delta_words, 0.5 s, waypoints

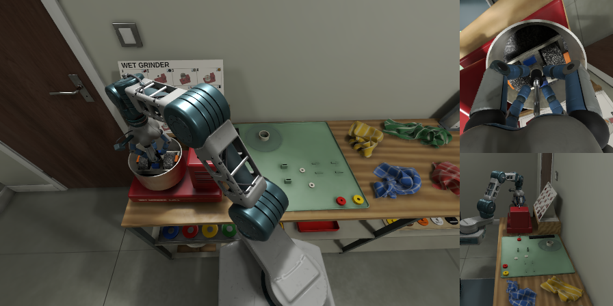R -285 574 451, 0 100 0, -32 0 95, 42, tips 0 -31 157, 30 0 157, 0 30 157, -30 0 157. Base. Camera 774, 0 79 62, 100 0 0

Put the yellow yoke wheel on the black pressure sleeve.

R right 3 up 87 close 23t500512500i488500501m500488500r512500500 B500500500
